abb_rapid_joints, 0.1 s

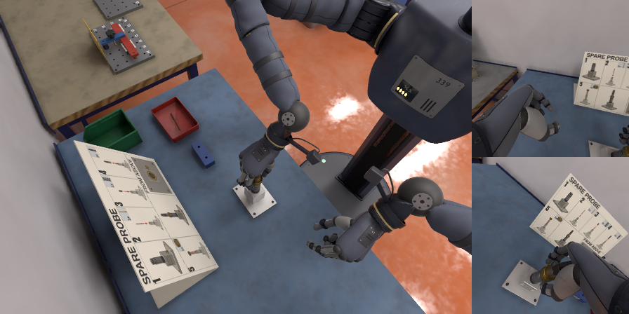R joints 110 38 -126 122 51 -65 103, 509 -146 962, -1 0 -100, 99 -11 0, 37, tips 15 21 124, 24 72 125, 7 73 125, -10 40 66, -22 39 59. L joints 81 46 -84 126 -142 72 -57, 535 68 1054, 24 -56 -79, -92 -40 0, 13, tips 15 -27 124, 15 -67 126, 7 -43 74, -10 -40 66, -21 -39 60. Torso joints 717. Base. Camera 768 80 1723, -30 -37 -88, -76 65 -1
T_ROB_R: MoveAbsJ [110.3,37.9,-125.7,121.6,51.4,-65.2,102.9], vmax, fine, tool0;
T_ROB_R: g_MoveTo 36.7;
T_ROB_R: Set_thumb [15.1,21.0,124.0];
T_ROB_R: Set_index [23.7,72.3,125.0];
T_ROB_R: Set_middle [6.7,73.1,125.3];
T_ROB_R: Set_ring [-9.8,40.1,65.8];
T_ROB_R: Set_little [-21.5,39.1,59.2];
T_ROB_L: MoveAbsJ [81.5,45.7,-84.1,126.0,-141.9,72.4,-57.3], vmax, fine, tool0;
T_ROB_L: g_MoveTo 13.0;
T_ROB_L: Set_thumb [15.2,-27.0,124.3];
T_ROB_L: Set_index [15.5,-66.8,125.9];
T_ROB_L: Set_middle [6.6,-43.2,74.4];
T_ROB_L: Set_ring [-9.8,-40.0,66.3];
T_ROB_L: Set_little [-21.1,-38.9,59.8];
Set_torso [717.2];
Set_base [0.0,0.0,0.0];

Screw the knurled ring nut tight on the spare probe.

T_ROB_R: MoveAbsJ [111.6,45.1,-128.3,120.7,51.2,-45.6,75.5], vmax, fine, tool0;
T_ROB_R: g_MoveTo 36.4;
T_ROB_R: Set_thumb [14.4,20.7,124.0];
T_ROB_R: Set_index [23.7,72.4,124.9];
T_ROB_R: Set_middle [6.7,73.1,125.2];
T_ROB_R: Set_ring [-9.9,40.0,65.0];
T_ROB_R: Set_little [-20.8,39.1,58.7];
T_ROB_L: MoveAbsJ [81.3,46.0,-84.1,126.0,-142.0,72.2,-57.3], vmax, fine, tool0;
T_ROB_L: g_MoveTo 13.2;
T_ROB_L: Set_thumb [14.6,-27.6,124.3];
T_ROB_L: Set_index [15.3,-66.6,125.9];
T_ROB_L: Set_middle [6.6,-43.2,74.5];
T_ROB_L: Set_ring [-9.9,-40.1,65.6];
T_ROB_L: Set_little [-20.8,-38.8,59.8];
Set_base [0.1,0.0,0.0];
